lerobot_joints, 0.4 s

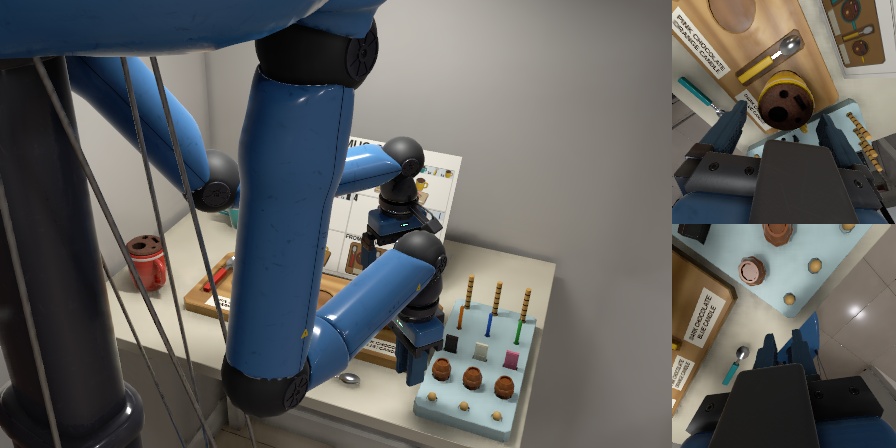R joints 4 -19 115 0 -95 25, 322 -236 87, 2 -1 -100, -50 -87 0, 22. L joints -38 27 69 0 -96 98, 491 -102 140, 0 0 -100, 87 -50 0, 94. Torso joints 845. Base. Camera -432 -582 843, 72 47 -51, 56 -83 3
{"right_j1.pos": 4.4, "right_j2.pos": -18.9, "right_j3.pos": 115.0, "right_j4.pos": -0.5, "right_j5.pos": -94.8, "right_j6.pos": 25.4, "right_grip.pos": 24, "left_j1.pos": -37.8, "left_j2.pos": 27.3, "left_j3.pos": 69.4, "left_j4.pos": -0.1, "left_j5.pos": -96.5, "left_j6.pos": 97.7, "left_grip.pos": 100, "t1.pos": 845.0, "forward.pos": 0.0, "left.pos": 0.0, "turn_left.pos": 0.0}

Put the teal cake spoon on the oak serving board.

{"right_j1.pos": 4.4, "right_j2.pos": -18.9, "right_j3.pos": 115.0, "right_j4.pos": -0.5, "right_j5.pos": -94.8, "right_j6.pos": 25.4, "right_grip.pos": 24, "left_j1.pos": -39.0, "left_j2.pos": 23.4, "left_j3.pos": 76.9, "left_j4.pos": -0.3, "left_j5.pos": -100.1, "left_j6.pos": 83.5, "left_grip.pos": 41, "t1.pos": 845.0, "forward.pos": 0.0, "left.pos": 0.0, "turn_left.pos": 0.0}
